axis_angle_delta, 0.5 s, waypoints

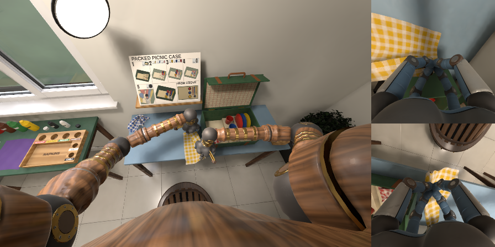R 387 -173 140, 0 1 -100, 52 85 1, 3, tips 0 -13 174, 9 -2 172, -3 10 172, -12 0 173. L 594 -114 140, 22 -7 -97, 51 86 5, 2, tips 0 12 174, 8 1 172, 1 -10 172, -13 1 174. Base. Camera 106 -11 1006, 53 -7 -84, -13 -99 0

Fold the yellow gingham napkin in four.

right position: 0.0 0.0 -0.3; rotation: 0.79 0.52 0.32 0.2; gripper: 0.0; thumb: 0.0 2.1 -1.5; index: -2.8 0.2 -2.1; middle: 0.3 -2.8 -2.2; ring: 3.0 0.0 -2.4
left position: 0.0 -0.1 -0.3; rotation: 0.12 0.10 -0.99 0.5; gripper: 0.0; thumb: 0.0 -2.0 -1.5; index: -2.7 -0.1 -2.1; middle: -0.1 2.8 -2.2; ring: 3.1 -0.1 -2.4
base: 0.0 0.0 0.0
